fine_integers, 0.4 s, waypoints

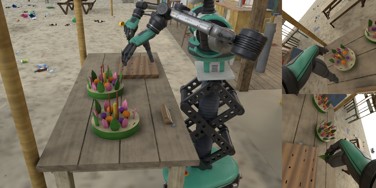R 491 -199 225, 22 -16 -96, 31 95 -9, 3, tips 15 37 124, 23 55 125, 6 56 125, -10 42 59, -21 40 54. L 349 395 283, -1 1 -100, -94 -34 0, 96, tips 15 12 123, 21 -106 124, 4 -106 125, -13 -107 122, -28 -104 102. Base. Camera 203 1341 612, 13 -88 -45, -99 -14 0
49126,-19933,22454,4376,28586,-1850,336,1488,3688,12428,2347,5461,12539,619,5587,12484,-956,4169,5945,-2122,4043,5382,34930,39475,28319,-25715,17948,167,9600,1510,1199,12309,2107,-10567,12423,401,-10621,12529,-1250,-10689,12155,-2811,-10441,10219,0,0,0

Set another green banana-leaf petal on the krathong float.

49122,-19408,22561,4359,28572,-1954,0,1587,4191,12245,2278,5178,12451,606,5430,12404,-965,4186,5921,-2103,4029,5419,34932,40013,28104,-25759,17980,103,9600,1509,1199,12309,2106,-10567,12423,400,-10621,12529,-1251,-10689,12155,-2811,-10441,10220,-291,7534,1369
